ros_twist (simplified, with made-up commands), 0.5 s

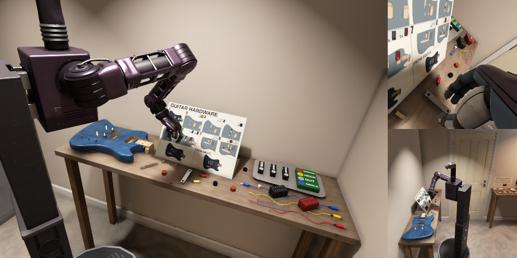R 437 -72 170, 0 1 -100, 47 -88 -1, 22, tips 12 22 104, 20 56 105, 5 56 106, -8 34 56, -18 33 50. Base. Camera -119 -754 657, 63 64 -44, 73 -68 7

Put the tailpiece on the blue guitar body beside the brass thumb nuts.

twist: {linear: {x: 0.000, y: 0.000, z: 0.000}, angular: {x: 0.00, y: 0.00, z: 0.00}}
gripper: {position: 0.022}
thumb: {thumb_x: 0.000, thumb_y: 0.000, thumb_z: 0.000}
index: {index_x: 0.000, index_y: 0.000, index_z: 0.000}
middle: {middle_x: 0.000, middle_y: 0.000, middle_z: 0.000}
ring: {ring_x: 0.000, ring_y: 0.000, ring_z: 0.000}
little: {little_x: 0.000, little_y: 0.000, little_z: 0.000}
cmd_vel: {linear: {x: -0.003, y: 0.000}, angular: {z: -0.045}}
